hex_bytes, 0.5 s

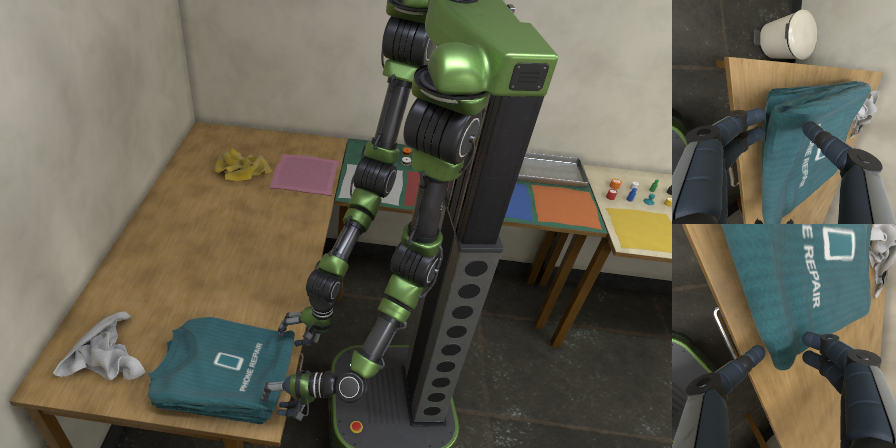R -71 1277 974, -63 78 6, -74 -62 24, 40, tips 0 -30 146, 12 28 147, -12 28 147. L -101 1276 757, -62 78 9, -77 -63 12, 41, tips 0 30 146, 12 -28 147, -12 -28 147. Base. Camera 2113, 3 65 76, 100 -5 0

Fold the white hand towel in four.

7F27646B1800800800A5B8007F280080081180080080D8008007636B3800800800A5780080F8018007F28018007F1801800800800
